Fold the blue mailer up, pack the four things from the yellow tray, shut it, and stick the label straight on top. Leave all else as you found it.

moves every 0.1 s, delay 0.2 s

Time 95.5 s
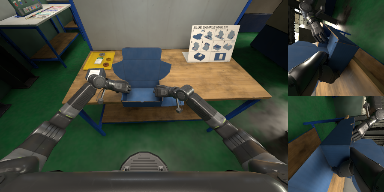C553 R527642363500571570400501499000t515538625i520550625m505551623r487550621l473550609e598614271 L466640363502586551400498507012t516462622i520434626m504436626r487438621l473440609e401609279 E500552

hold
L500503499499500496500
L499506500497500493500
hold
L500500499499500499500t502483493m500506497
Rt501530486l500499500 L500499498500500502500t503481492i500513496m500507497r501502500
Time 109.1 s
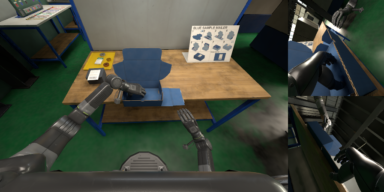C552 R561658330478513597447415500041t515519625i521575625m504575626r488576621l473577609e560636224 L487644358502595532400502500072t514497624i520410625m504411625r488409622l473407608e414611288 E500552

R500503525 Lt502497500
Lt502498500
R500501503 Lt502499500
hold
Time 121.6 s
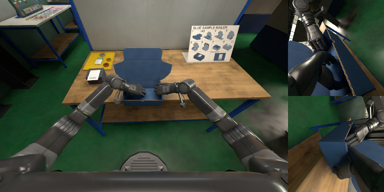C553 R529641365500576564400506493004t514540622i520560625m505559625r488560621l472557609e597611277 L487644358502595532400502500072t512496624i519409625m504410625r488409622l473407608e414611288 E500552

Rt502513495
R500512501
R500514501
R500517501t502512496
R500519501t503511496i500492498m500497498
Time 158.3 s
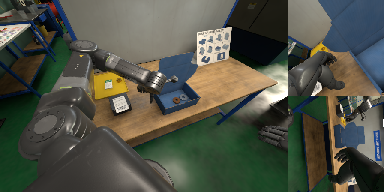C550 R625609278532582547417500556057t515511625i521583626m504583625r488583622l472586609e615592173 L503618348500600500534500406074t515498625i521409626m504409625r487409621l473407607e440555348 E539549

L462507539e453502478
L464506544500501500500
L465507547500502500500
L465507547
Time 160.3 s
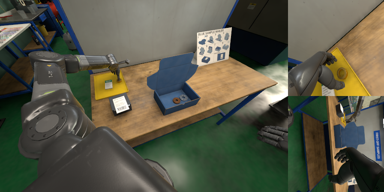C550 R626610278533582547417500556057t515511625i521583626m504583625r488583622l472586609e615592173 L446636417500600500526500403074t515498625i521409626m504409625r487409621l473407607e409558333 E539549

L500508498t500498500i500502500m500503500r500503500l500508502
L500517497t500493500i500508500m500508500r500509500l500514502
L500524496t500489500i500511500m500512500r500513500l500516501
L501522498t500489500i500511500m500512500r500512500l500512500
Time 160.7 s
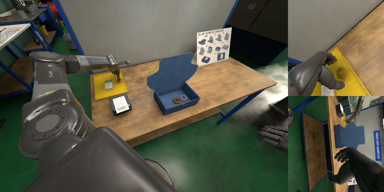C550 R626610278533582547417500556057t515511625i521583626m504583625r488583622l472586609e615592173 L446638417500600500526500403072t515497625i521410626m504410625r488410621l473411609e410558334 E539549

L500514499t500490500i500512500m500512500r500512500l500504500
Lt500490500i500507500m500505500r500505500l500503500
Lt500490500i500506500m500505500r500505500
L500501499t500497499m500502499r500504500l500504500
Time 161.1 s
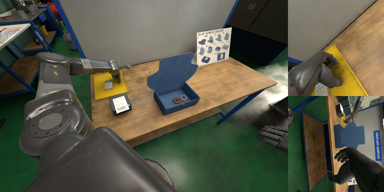C550 R626610278532582547417500556057t515511625i521583626m504583625r488583622l472586609e615592173 L446645417500600500526500403047t515487625i521424626m504424626r487426621l473425609e412560335 E539549

Lt501486497i499508498m500504498
Lt502476494i499513497m501506498
Lt502473493i499515496m501507498r500501500
Lt503471493i499518496m501510498r500502500l500501500
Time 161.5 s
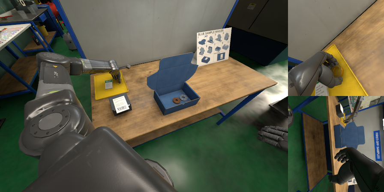C550 R626610278532582547417500556057t515511625i521583626m504583625r488583622l472586609e615592173 L446645417500600500526500403040t515482624i521427625m504427625r488430621l473429609e412560335 E539549

Li499519496m500511498r500504500l500504500
L500500499r500504500
L500497499t502473493i499518496
L500492499t502477494i499515496m501509497
L500483499t501480496i499514497m501508498
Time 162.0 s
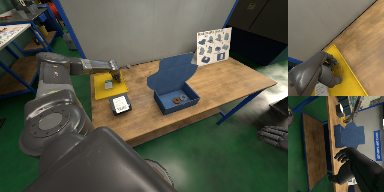C550 R626610278532582547417500556057t515511625i521583626m504583625r488583622l472586609e615592173 L446645417500600501526501403038t515481624i521428626m504427625r488434621l473432609e412560335 E539549

L501476500t501483496i500512497
L500480499t501484497m500507498
Lt501485497i500511497
Li499510498m500506499
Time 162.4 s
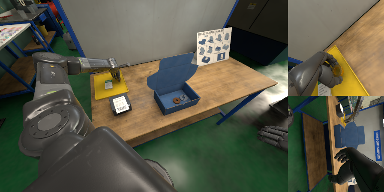C550 R626610278533582547417500556057t515511625i521583626m504583625r488583622l472586609e615592173 L446640416500600500526500403039t515482624i521428626m504428626r488435621l473433609e410559334 E539549

Lt501484497
Lt501482497i499511498
L501498500m500507498
L502495498
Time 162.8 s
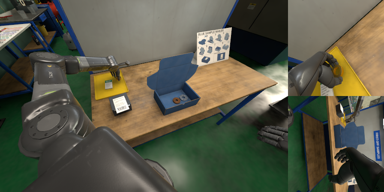C550 R626610278533582547417500556057t515511625i521583626m504583625r488583622l472586609e615592173 L446638416500600500526500403039t515482624i522428625m504428626r488435621l473433609e409559333 E539549

L507478492t501483497
L512460484
L517452476500499500500
L521458471t501484497i499510498m501506498
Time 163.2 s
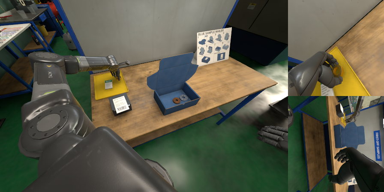C550 R626610278533582547417500556057t515511625i521583626m504583625r488583622l472586609e615592173 L446637416500600500526500403039t515482624i521428626m503428626r488435621l473433609e408558332 E539549

L526470465
L530482461499499500500
L534491456
L536497453499498500500
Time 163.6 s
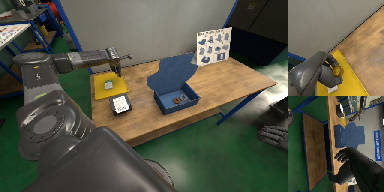C550 R626610278533582547417500556057t515511625i521583626m504583625r488583622l472586609e615592173 L454620405500600501527501404039t515482624i521428626m504428626r488435621l473433609e403556328 E539549

L537499452
L537499452500498500500e512497511
L537499452e516496515
L537499452500498500500e521495518
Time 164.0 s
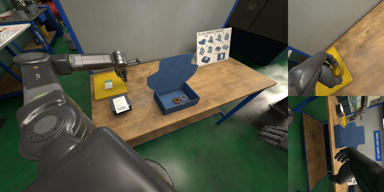C550 R626610278533582547417500556057t515511625i521583626m504583625r488583622l472586609e615592173 L467618388500600500529500404039t515482624i521428626m504428626r488435621l473433609e404556329 E539549

L536500452e527496520
L537498452499499500500
L536498454499499500500
L537499456499498500500
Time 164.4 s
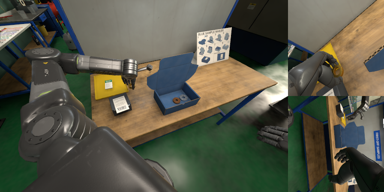C550 R626610278532582547417500556057t515511625i521583626m504583625r488583622l472586609e615592173 L481618369500600501531501405039t515482624i521428626m504428626r488435621l473433609e412555335 E539549

L539500462
L541500469
L543500479499499500500e556497517
L546500488
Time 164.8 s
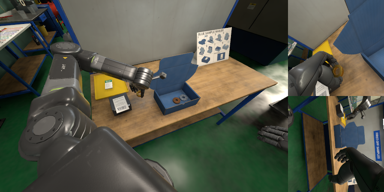C550 R626609278533582547417500556057t515511625i521583626m504583625r488583622l472586609e615592173 L495618352500600501533500406039t515482624i521428626m504428626r488435621l473433609e428554344 E539549

L550499499
L552500507500500500500
L553500514
L554501518
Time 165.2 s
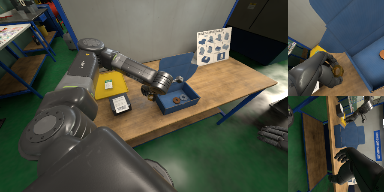C550 R625610278532582547417500556057t515511625i521583626m504583625r488583622l472586609e614592173 L513618347500600500534500406039t515482624i521428626m504428626r488435621l473433609e450554350 E539549

L553502519e548500496
L548507517
L533522512
L517539506
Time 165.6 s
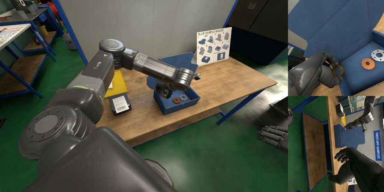C550 R625610278532582547417500556057t515511625i521583626m504583625r488583622l472586609e614591173 L534619353499600500534500406039t515482624i521428626m504428626r488435621l473433609e469555349 E539549

L503552502e511527496
L498554501e508527496
L498543501e506522496
L498529500e504516497
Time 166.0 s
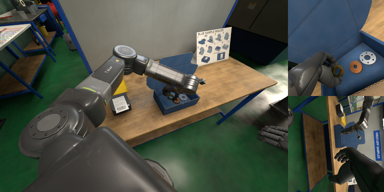C550 R625610278532582547417500556057t515511625i521583626m504583625r488583622l472586609e614592173 L543632356499600500534500406039t515482624i521428626m504428626r488435621l473433609e478562347 E539549

L499512500
hold
Lt501483497i500511497
hold
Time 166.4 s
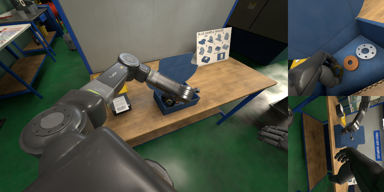C550 R625610278532582547417500556057t515511625i521583626m504583625r488583622l472586609e614592173 L543645356500600500534500406039t515482624i521428626m504428625r488435621l473433609e480568346 E539549

Lm500507498
Lt501482497
Lt501480496i500512497
Lt501479496
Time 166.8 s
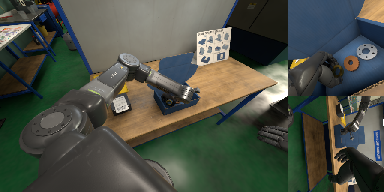C550 R625610278532582547417500556057t515511625i521583626m504583625r488583622l472586609e614592173 L544645356500600500534500406039t515483624i521429625m504428625r488435621l473433609e480568346 E539549

Lt500489499i500506499m500504499
Lt500501500i499500500m500501500
L498499500i499499500m500499500r500499500l500499500
L498498500t500501500i500498500m500498500r500498500l500498500
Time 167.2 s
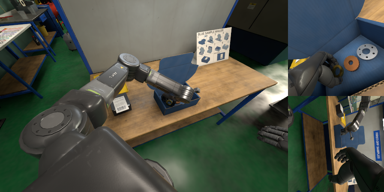C550 R625610278532582547417500556057t515511625i521583626m504583625r488583622l472586609e614592174 L544645356500600500534500406039t515483624i522429625m504428625r488435621l473433609e480568346 E539549

L498485500t500501500i500497500m500497500r500497500l500497500
L498463500t500502500i500497500m500497500r500496500l500496500
L498445499t500507500i500491500m500491500r500489500l500487500e492471505
L496439499500499500500t500511500i500487500m500486500r500481500l500480499e493468504
L487449495500497500500t501515500i500483500m500483500r500482501l499478497e487473504
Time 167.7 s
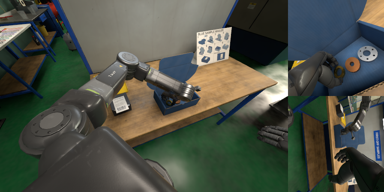C550 R625610278532582547417500556057t515511625i521583626m504583625r488583622l472586609e614592173 L543640356500600500534500406045t514486624i522425625m503425625r488432621l473430609e479566347 E539549

L471466490500492500500t501513500i499485500m500485500r500481500l499483496e480482504
L455483485500488500500i499490500r500487500e474482504
L446493483500486500500e471477503
Re500501501 L441497481499485501500e467480502
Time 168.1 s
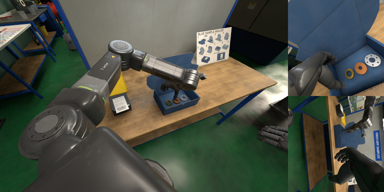C550 R625610278532582547417500556057t515511625i521583626m504583625r488583622l472586609e614592173 L539620354500600500538500408078t515501625i521407626m503407626r487411622l472405607e473555349 E539549

L441497480499484500500e466481500
L441499482499483500500e463488499
L442500488500483500500
L444502496499483501500
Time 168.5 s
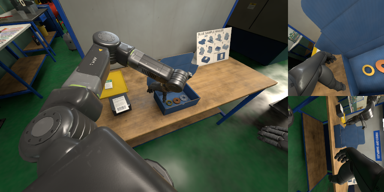C550 R625610278532582547417500556057t515511625i521583626m504583625r488583622l472586609e614592173 L518618347500600500555500417086t515504625i521403626m503403625r487403622l472401605e461548350 E539549

L446501505500482501500
L448504515500482501500
L450506523500482501500e454505488
Re500498499 L452507531499482500500e456504486
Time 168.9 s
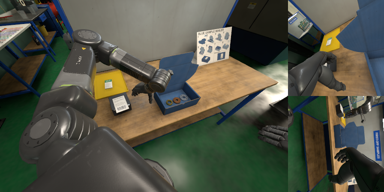C550 R625609278532582547417500556057t515511625i521583626m504583625r488583622l472586609e614592174 L496618345500600500573500431086t515504625i521403626m503403625r487403622l472401605e444547348 E539549

L455507537500481500500
L456506540500481500500
L455508541500481501500
L456507541500481500500
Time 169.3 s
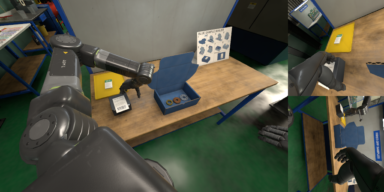C550 R626609278533582547417500556057t515511625i521583626m504583625r488583622l472586609e615591173 L478620356501600500587499451086t515504625i521403626m503403625r487403622l472401605e426549343 E539549

L456508541501481500500
L456507541501481500500
L456507542501481501500
L456507542500481501500
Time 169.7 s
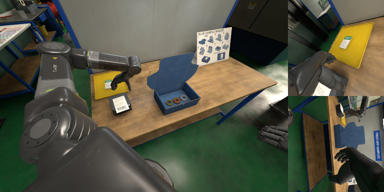C550 R626609278532582547417500556057t515511625i521583626m504583625r488583622l472586609e615591173 L463623371501600499596499472086t515504625i521403626m503403625r487403622l472401605e417552339 E539549

L456508541500481501500
L457507541501481500500e510502506
L457507541501481500500e517501510
L461511537501483500500
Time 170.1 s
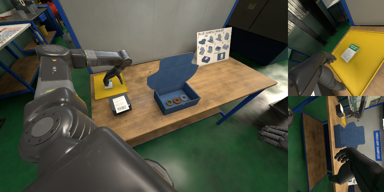C550 R626609278532582547417500556057t515511625i521583626m504583625r488583622l472586609e615591173 L444627389500600499600500501086t515504625i521403626m503403625r487403622l472401605e416554338 E539549

L467519531501486501500
L478520521501490501500
L490512511
hold
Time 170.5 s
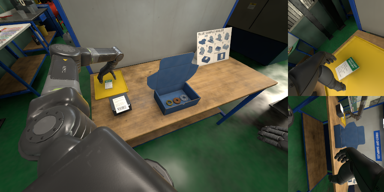C550 R626609278533582547417500556057t515511625i521583626m504583625r488583622l472586609e615591173 L428632403500600499597500524086t515504625i521403626m503403625r487403622l472401605e424556342 E539549

hold
hold
hold
hold
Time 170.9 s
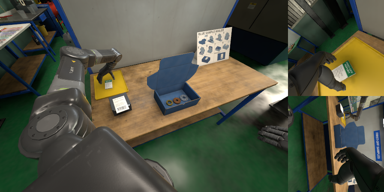C550 R626609278533582547417500556057t515511625i521583626m504583625r488583622l472586609e615591173 L425636406500600500596500528086t515504625i521403626m503403625r487403622l472401605e428559344 E539549

hold
hold
L500498498
hold
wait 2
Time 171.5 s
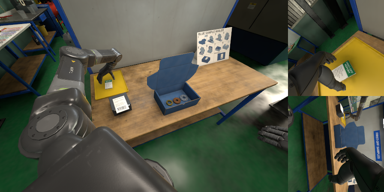C550 R626609278532582547417500556057t515511625i521583626m504583625r488583622l472586609e615591173 L425635406500600500596500528086t515504625i521403626m503403625r487403622l472401605e428559344 E539549

L500508501500502500500t500498500i500502500m501502500r500502500l500502501
L499517501500503500500t500492500i500508500m501508500r500508500l500507503
L499523501500503500500t500489500i500511500m500512500r500511500l501510504
L499522500t499489500i500511500m500512500r500511500l501511503
L500515500t499490500i500511500m500512500r500511500l500511501
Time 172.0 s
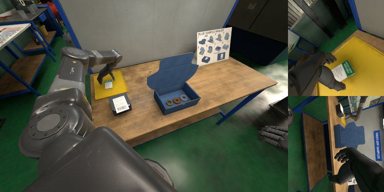C550 R626609278532582547417500556057t515511625i521583626m504583625r488583622l472586609e615591173 L425639407500600500596500526081t516501625i521406626m504406625r487405622l472404607e428560344 E539549

Lt500490500i500509500m500505500r500505500l500509500
Li500504500m500505500r500505500l499502499
L501501499t500502500i501500500m500502500r500504500l500502500
Lt501492499i500506499m500504499r500505500l500502500
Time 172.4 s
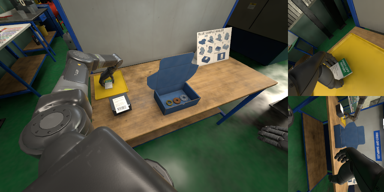C550 R626609278532582547417500556057t515511625i521583626m504583625r488583622l472586609e615591173 L425644407500600500597500525057t515490625i521419626m504418626r488419622l473419609e430563345 E539549

Lt501479497i500512498m500507498r500503499l500503500
Lt502470494i499516497m500508498r500504499
hold
Lt502469493i500518497m500510499l500504500
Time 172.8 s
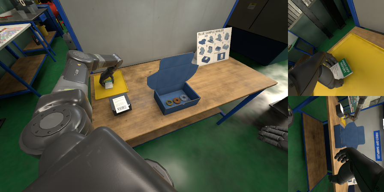C550 R626609278532582547417500556057t515511625i521583626m504583625r488583622l472586609e615591173 L425645407500600500597500525054t515489624i521420625m504420625r487421622l473421609e430563345 E539549

L500500499t501470494
L500497499t501471495
L500492499t501474495i500516498m501509499
L500483499t500476496i500514498m501508499
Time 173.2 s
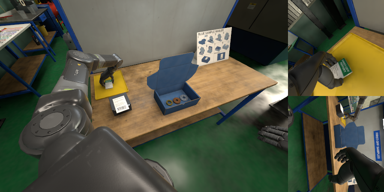C550 R626609278532582547417500556057t515511625i521583626m504583625r488583622l472586609e615591173 L425645407500600500597500525052t515487624i521420625m504420625r487421621l473424609e430563345 E539549

L500476500t500480497i499512499m500506499r500502500
L500480499t500483498i499511499
Lt500485498i499510499
Lt500486499m500506499
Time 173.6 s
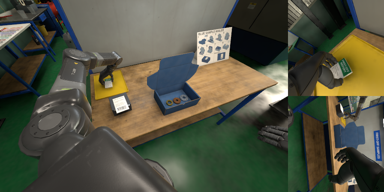C550 R626609278532582547417500556057t515511625i521583626m504583625r488583622l472586609e615591173 L425640407500600500597500525052t515487624i521421625m504420626r487423621l473426609e428561344 E539549

hold
Lt501483498
L505488496500502500500t501480497i500511498m500506498e495491498
L512468489500505500500t501479497e482480491
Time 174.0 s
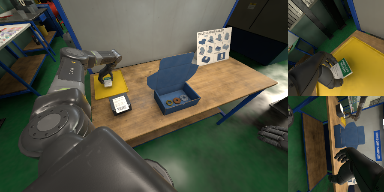C550 R626609278533582547417500556057t515511625i521583626m504583625r488583622l472586609e615591173 L425637407500600500597500525053t514489625i521421625m504421626r487423621l473426609e427560344 E539549

L519454481500508500500i500512498
L523454475500510500500
L529464471500512500500m500507499
L535477467500514500500t501479497r501501500
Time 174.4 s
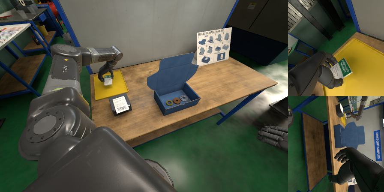C550 R626610278532582547417500556057t515511625i521583626m504583625r488583622l472586609e615592173 L429629403500600500598500520052t515488624i521421625m504420625r487423621l473426609e422555341 E539549

L540488462500516500500
L543495460499518500500
L545498457499519500500
Re500501500 L545499457499519500500e504496502
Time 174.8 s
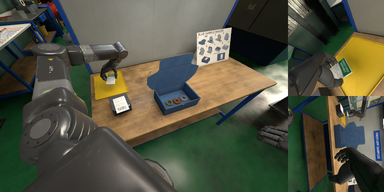C550 R626610278532582547417500556057t515511625i521583626m504583625r488583622l472586609e615592173 L442618391500600501600500501052t515488624i521421625m504421626r488423621l473426609e414553337 E539549

L545499457500519500500
L545499458499518500500t501480497
L545500457499519500500
L545500458499519499500
